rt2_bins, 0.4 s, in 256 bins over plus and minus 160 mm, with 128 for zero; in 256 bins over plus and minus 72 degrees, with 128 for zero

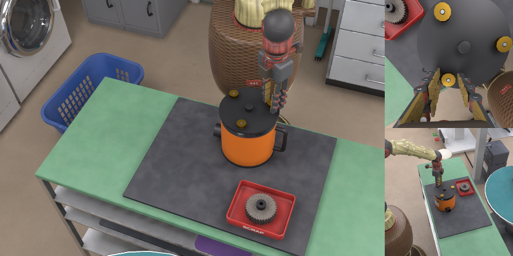R 525 52 1079, 0 0 -100, -75 -66 0, 35. Base. Camera 1472 -16 2124, -62 -12 -78, -10 99 -7

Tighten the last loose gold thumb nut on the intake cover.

0 128 128 128 128 128 171 255 128 128 128
